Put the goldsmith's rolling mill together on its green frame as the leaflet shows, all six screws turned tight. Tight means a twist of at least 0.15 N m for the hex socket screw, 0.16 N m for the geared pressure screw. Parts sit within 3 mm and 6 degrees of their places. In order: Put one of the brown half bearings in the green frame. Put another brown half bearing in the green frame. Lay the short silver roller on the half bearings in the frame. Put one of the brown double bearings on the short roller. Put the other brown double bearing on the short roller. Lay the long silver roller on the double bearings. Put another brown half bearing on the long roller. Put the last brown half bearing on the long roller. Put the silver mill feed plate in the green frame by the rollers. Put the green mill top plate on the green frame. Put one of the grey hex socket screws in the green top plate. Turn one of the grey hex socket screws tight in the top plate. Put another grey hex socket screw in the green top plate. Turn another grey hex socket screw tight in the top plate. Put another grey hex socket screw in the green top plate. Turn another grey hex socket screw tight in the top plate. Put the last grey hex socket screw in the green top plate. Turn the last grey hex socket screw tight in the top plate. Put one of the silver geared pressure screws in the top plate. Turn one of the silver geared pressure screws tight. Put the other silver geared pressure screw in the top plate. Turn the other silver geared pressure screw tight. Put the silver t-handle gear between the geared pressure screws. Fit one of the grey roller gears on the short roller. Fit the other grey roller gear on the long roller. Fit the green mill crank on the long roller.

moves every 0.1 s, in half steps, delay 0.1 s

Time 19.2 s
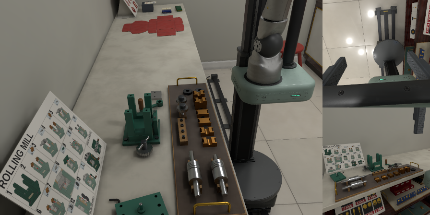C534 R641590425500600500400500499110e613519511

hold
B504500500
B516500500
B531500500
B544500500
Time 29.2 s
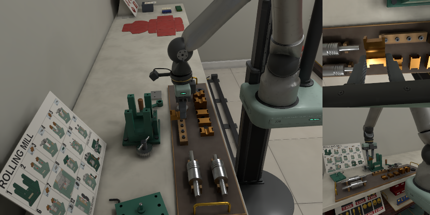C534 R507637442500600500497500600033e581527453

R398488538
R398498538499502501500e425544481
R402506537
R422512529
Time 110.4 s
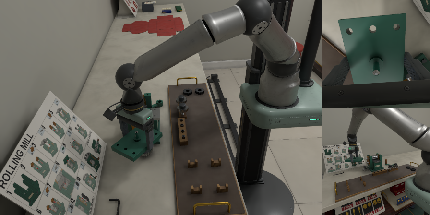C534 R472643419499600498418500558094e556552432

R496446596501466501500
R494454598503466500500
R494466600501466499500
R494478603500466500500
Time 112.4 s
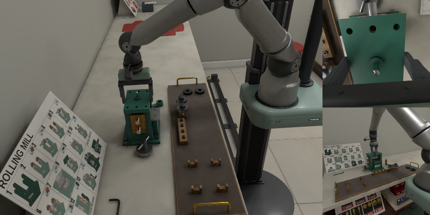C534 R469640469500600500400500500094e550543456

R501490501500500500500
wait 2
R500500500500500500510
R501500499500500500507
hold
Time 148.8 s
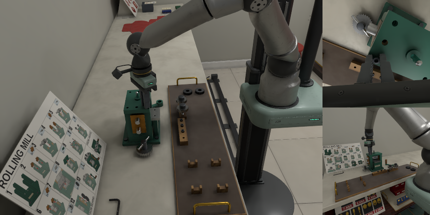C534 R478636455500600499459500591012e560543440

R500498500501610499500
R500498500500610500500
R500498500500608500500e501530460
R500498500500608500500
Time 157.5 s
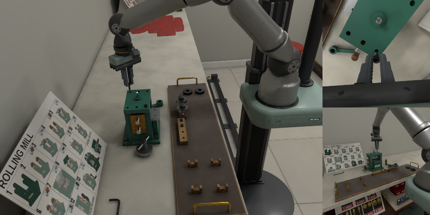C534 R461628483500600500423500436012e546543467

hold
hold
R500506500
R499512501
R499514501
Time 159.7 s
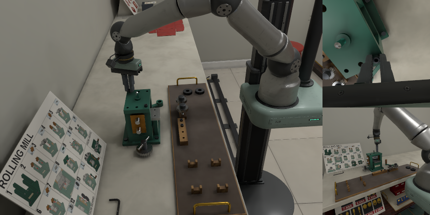C534 R461635483500600500412500547012e543549457

R499502501499610499500e491522467
R499502501499610499500
R499502501501610499500
R499502501501610499500
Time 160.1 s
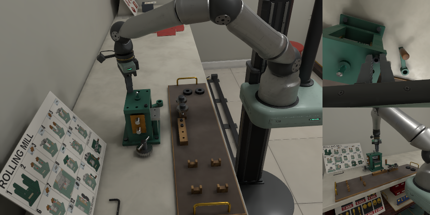C534 R461635483500600499475501597012e542553450

R499502501501610499500e493528470
R499502501501610501500
R499502501501610501500
R499502501501610499500e492530474
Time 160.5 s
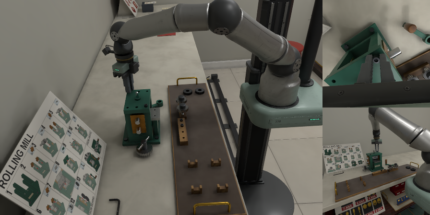C534 R461635482500600500555500583012e541558444

R499502501501610499500
R500502503500610500500
R500502503500610500500e492532477
R500502503501610499500
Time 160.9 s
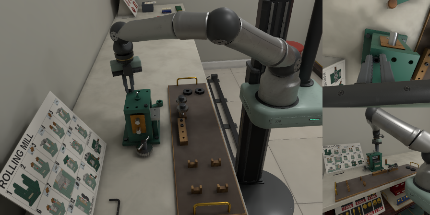C534 R461635482500600499599500516012e539563440

R500502503501610499500
R500500503501610499500e493530482
R500500503501610499500
R500500503501612499500
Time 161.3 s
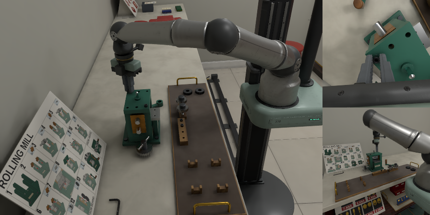C534 R461635482500600499578499437012e537570436

R500500503501610499500e495530486
R500500503501602499500
R501500501503564500500
R501500501501522501500
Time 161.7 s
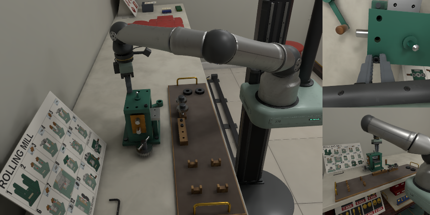C534 R460635482500600499507499400012e536575433

hold
hold
R501504501501500499510
R501506501501492499507
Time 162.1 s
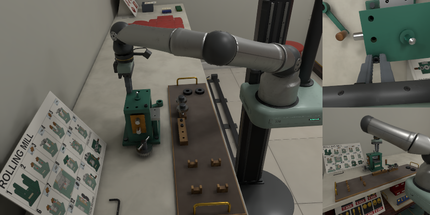C534 R460635482499600500497500400012e536576432

R500506500500452500500e500496503
R500502500500412500500
R500500500500394500500
R499498499500390500500e505474514
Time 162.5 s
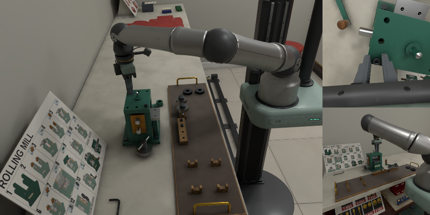C534 R461636483500600500541500409019e537574433

R500500500500390500500
R500500500500390500500e505474514
R500498500500390500500
R500500500500390500500e505474517
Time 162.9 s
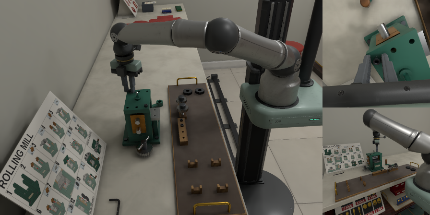C534 R461636483500600500595500470019e538568436

R500500500500392500500
R501500499500390500500
R500500500500390500500e505474523
R500500500500392500500
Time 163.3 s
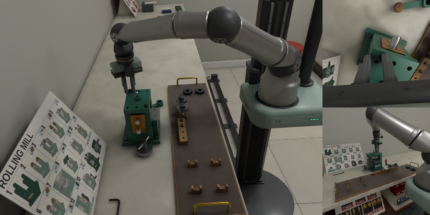C534 R461636483500600500586500550019e540562441

R500500500500392500500
R501498501500390500500e504478524
R500500500500390500500
R499500499500390500500
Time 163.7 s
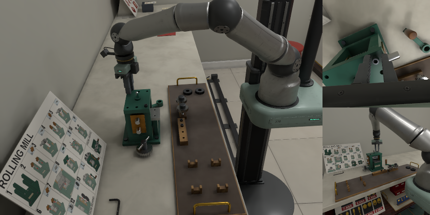C534 R461636483500600500521500598019e541557446

R500498500500390500500
R500500500500390500500e504482524
R500500500500392500500
R500500500500392500500
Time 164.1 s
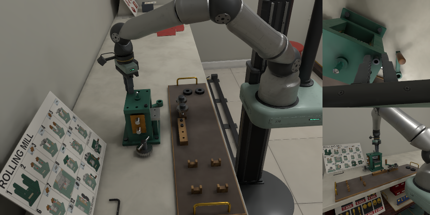C534 R461636483500600500441500581019e542552452

R500500500500390500500
R500500500500390500500
R500500500500392500500e505486526
R500500500499392501500
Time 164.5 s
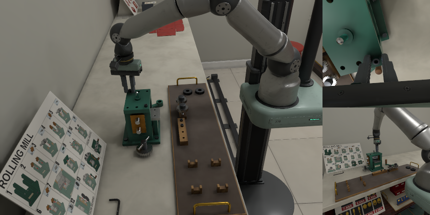C534 R461636483500600500401500511019e543548459

R500500500499390501500
R500498500500398500500
R500500500500438500500
R500500500500478500500
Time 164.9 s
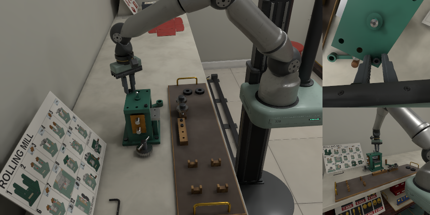C534 R461636483500600500417500444019e543545466

hold
R500500497500500500481
hold
R500500500
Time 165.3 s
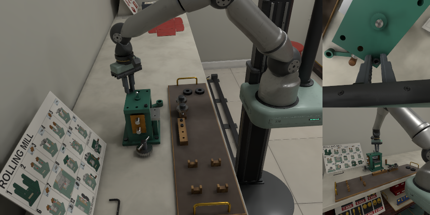C534 R461636483500600500423500436012e543545466

hold
R500500500500508500500
R500500500500548500500e499506482
R500500500500588500500
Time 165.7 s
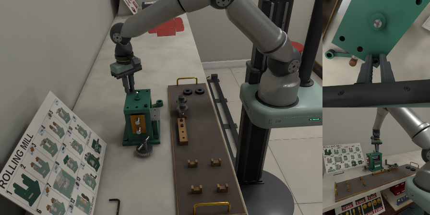C534 R461636483500600500419500441012e543545466

R500500500500606500500
R500500500500610500500
R500500500500610500500e496516465
R500500500501608499500
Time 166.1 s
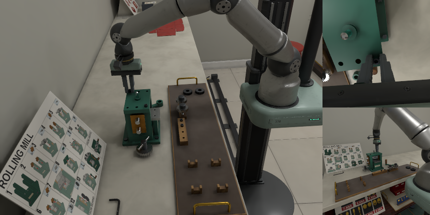C534 R461636482500600499402500517012e543547460

R500500500501608499500
R500500500500610500500
R500500500500610500500
R500500500500608500500e495524469
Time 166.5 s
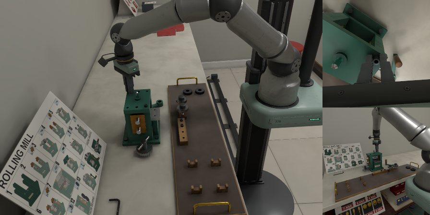C534 R461636482500600500447500585012e542551453

R500500500500608500500
R500500500501610499500
R500500500500610500500
R500500500500610500500e492526472
